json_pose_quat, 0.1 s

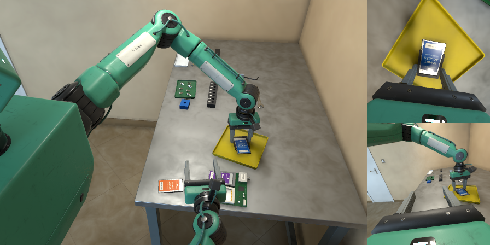R 408 290 163, -27 96 -2, 96 27 0, 74. L 522 580 17, -1 -1 -100, -96 -28 1, 59. Camera 484 -271 828, -17 73 -66, 98 22 -1
{"right": {"position": [0.408, 0.290, 0.163], "rotation": [0.560, -0.430, -0.569, -0.423], "gripper": 0.074}, "left": {"position": [0.522, 0.580, 0.017], "rotation": [0.005, 0.799, -0.601, 0.000], "gripper": 0.059}}

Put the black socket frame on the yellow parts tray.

{"right": {"position": [0.407, 0.290, 0.163]}, "left": {"position": [0.521, 0.579, 0.016], "rotation": [0.003, 0.799, -0.601, 0.003], "gripper": 0.076}}
